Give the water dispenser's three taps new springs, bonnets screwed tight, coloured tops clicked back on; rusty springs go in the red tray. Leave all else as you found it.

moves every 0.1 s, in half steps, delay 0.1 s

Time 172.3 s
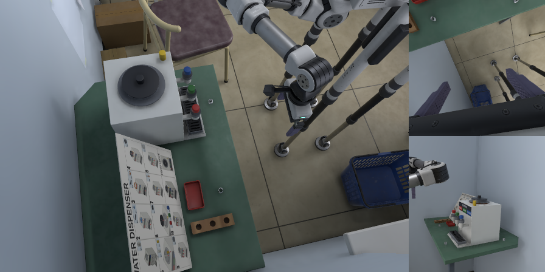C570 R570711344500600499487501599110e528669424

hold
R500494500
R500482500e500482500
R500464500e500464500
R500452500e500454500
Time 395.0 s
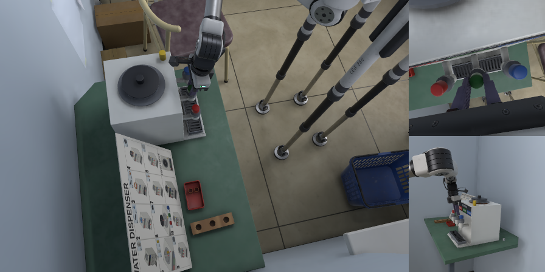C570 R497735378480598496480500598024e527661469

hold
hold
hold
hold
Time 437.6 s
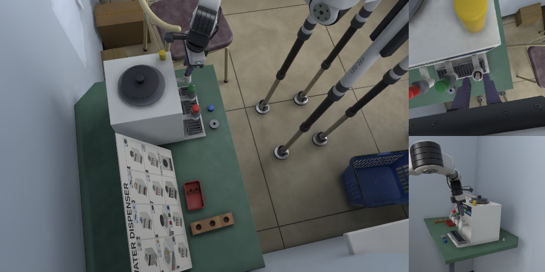C570 R493733397480598496479500598024e536660484

R500530500
R502520500
R502510500
hold
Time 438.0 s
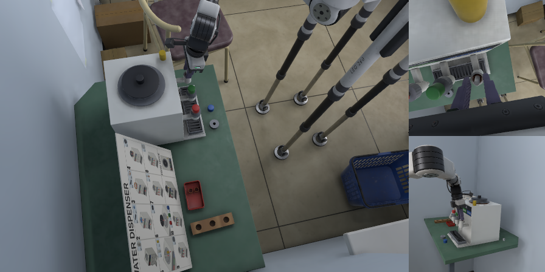C570 R493738397480598496479500598024e535663484

hold
R498500500500500500482
hold
R500500500
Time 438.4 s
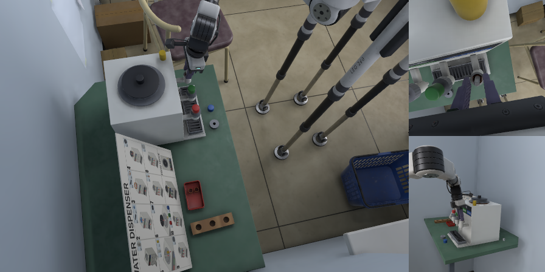C570 R493738397479598496479500598024e535663483

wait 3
R500500500500500500497
R500500500500500500497
R500500500500500500497
hold
hold
R500482500
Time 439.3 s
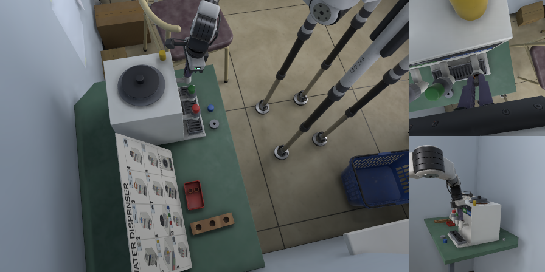C570 R493739397479598496479500598008e535663483

R500462500
R500446498
R503440494
R505432472
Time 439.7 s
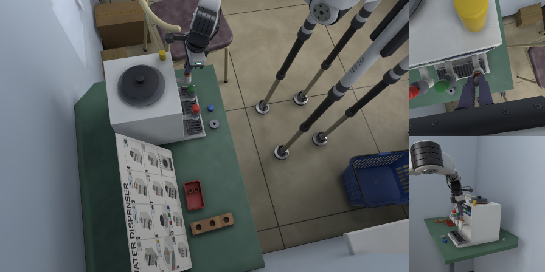C570 R494728396479598495479500598008e537658483

R510432449
R515448421
R519470404
R520482394e450510412
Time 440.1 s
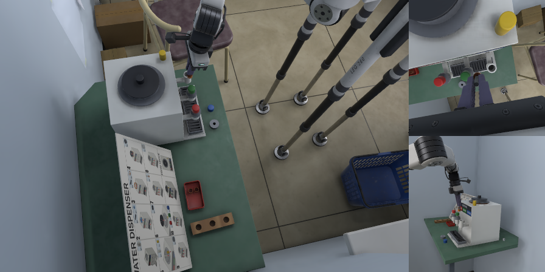C570 R496718384479598496479500598008e533652476

R520488392e448528409
R520496392e455520402
R520504392e465506399
R520514392
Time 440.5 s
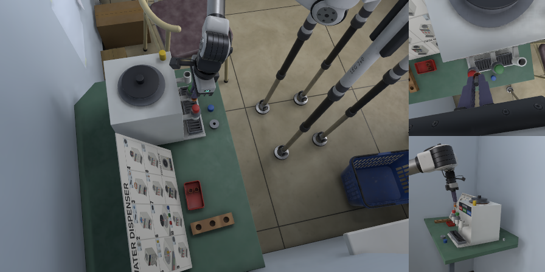C570 R501716358480598496479500598008e521655451

R520524394
R520536400
R519544402
R519548404
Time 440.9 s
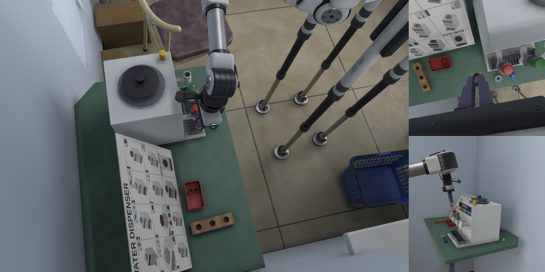C570 R505722339480598496480500598008e518657435

R519552404
R519554404
R519554406
R519552406
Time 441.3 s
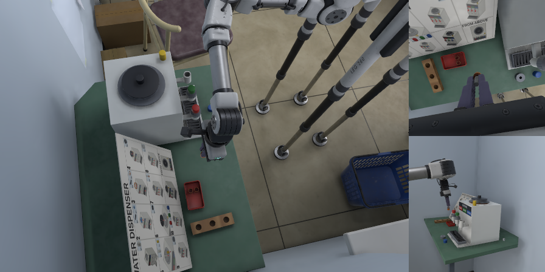C570 R509733318480598496480500598008e518664414

R519552406
R517554403
R517554403500500500500
R517554403
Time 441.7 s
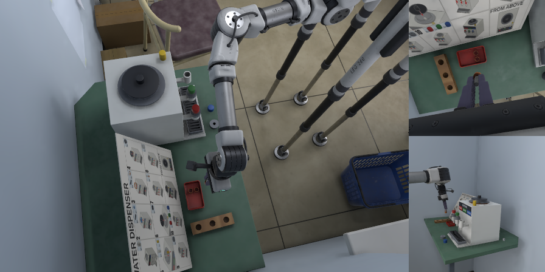C570 R513744298480598496480500598008e523672393

R519552406
R518550410
R516548415
R512538433
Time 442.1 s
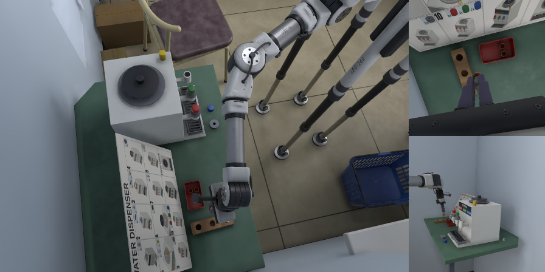C570 R518756276480598496480499598008e539684367

R507526455
R501512476
hold
hold
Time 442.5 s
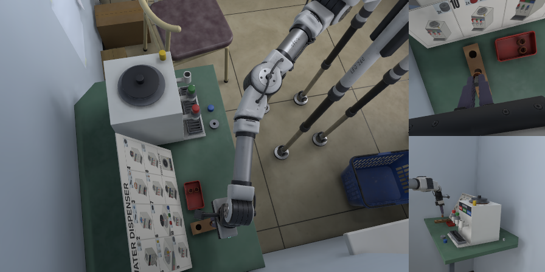C570 R519760270480598496480500598008e547688360

hold
hold
R500514500
R500528500
R500536500
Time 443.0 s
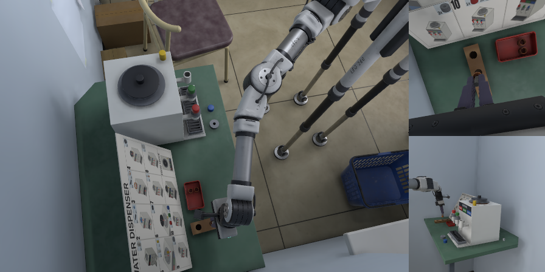C570 R519761270480598496480500598008e548690360

R498536500
R500536502
R500532500
R500522500
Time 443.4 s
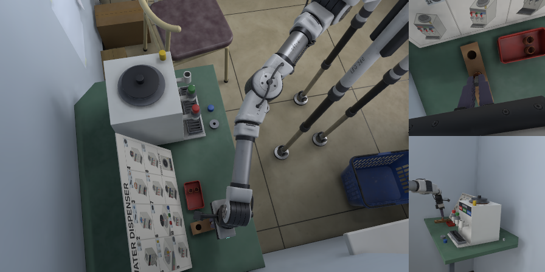C570 R518768270480598496480500598008e549693359

R502510500500500500521
R500504500
hold
hold
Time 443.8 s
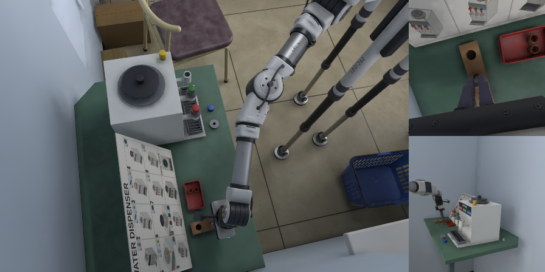C570 R518771270480598496480500598012e550694359

hold
hold
hold
hold
R500514500
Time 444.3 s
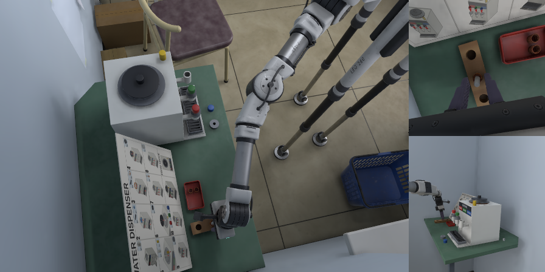C570 R518771270480598496480500598029e550695359

R500526500
R500524500
R500512500
hold
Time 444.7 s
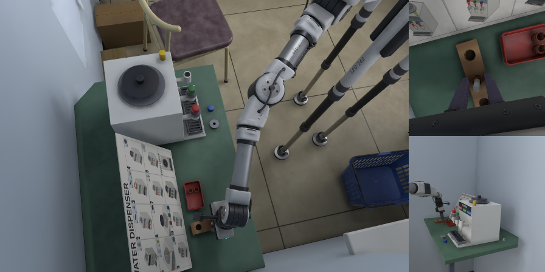C570 R518775270480598496480500598029e552697358

R502502500500500500480
hold
hold
hold
hold
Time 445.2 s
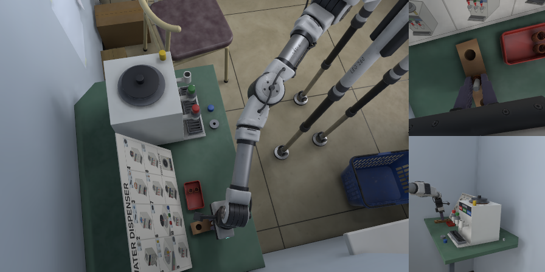C570 R519775270480598496480500598017e552697358

hold
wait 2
R500482500
R500464500
R498446500
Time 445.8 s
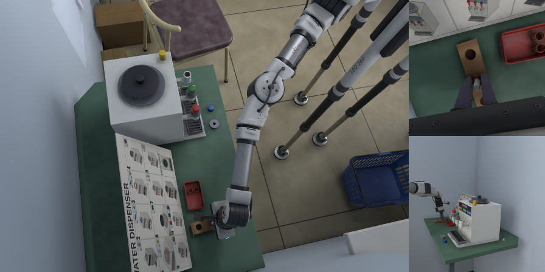C570 R519773270479598496480500598017e551696358

R498444502
R498446500
R498456504
R488476519
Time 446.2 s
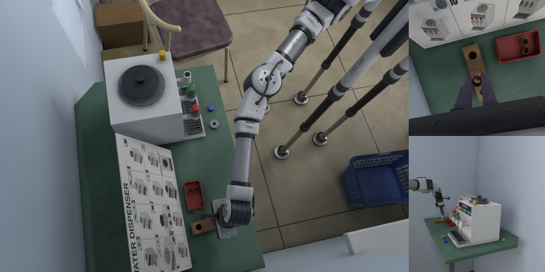C570 R518762270480598496480500598017e547690360

R478498536
R461516556
R452524571
R447528576
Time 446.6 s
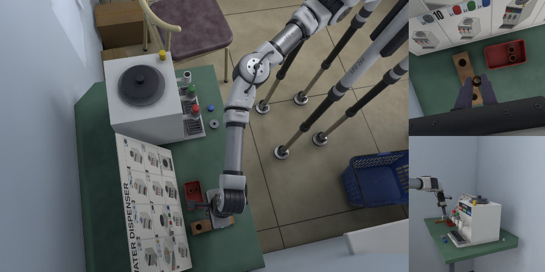C570 R511763281479598496480500598017e536687372

R451526575500502500500
R461520558
R473514539
R488506521
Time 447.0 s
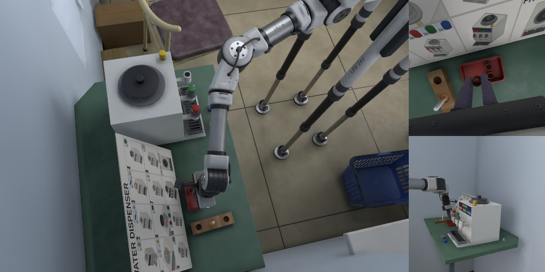C570 R502767293479598496481500598017e528688383

hold
R498500500
hold
hold
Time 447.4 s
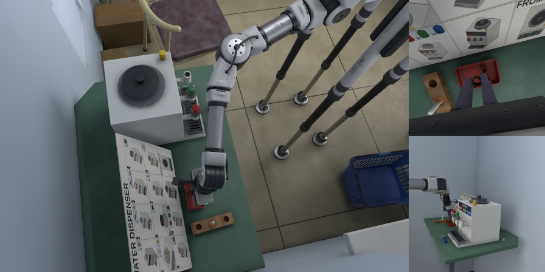C570 R502767294479598496481500598017e527688384

R503510488
R507520477
R507524477
R504522482
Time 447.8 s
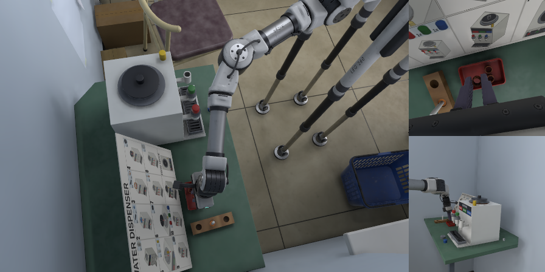C570 R503770291480598496481500598017e529689381

R503522492
R500524498
R498528500
R500530500
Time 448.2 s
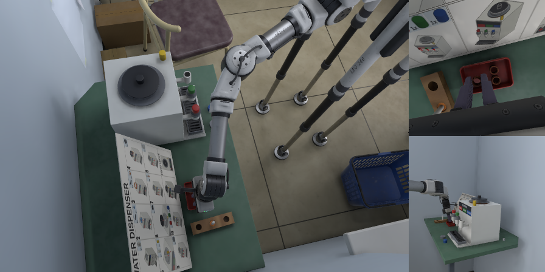C570 R503775290479598496481500598017e531692378

R502522500
R500512500500500500510
R500504500500500500507
hold
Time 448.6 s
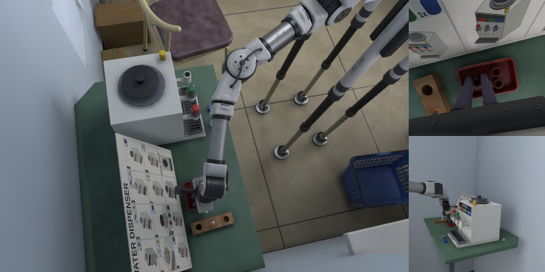C570 R503779290479598496481500598026e532695377

hold
hold
hold
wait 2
R500478500
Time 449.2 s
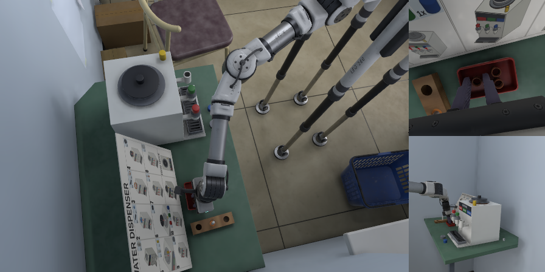C570 R503779290479598496481500598024e532695377

R498452500
R491428505
R487422511500502500507
R482434514498506500500
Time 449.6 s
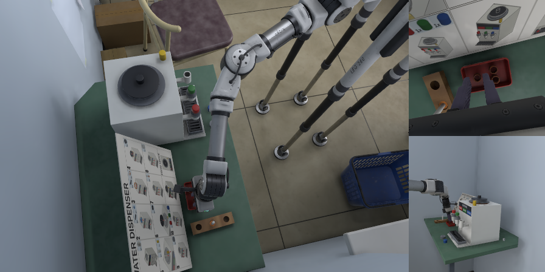C570 R502768290479598496481500598024e529688380

R486456513496510498500
R487472511494520497500
R489478509490530497500
R487478511490534499500
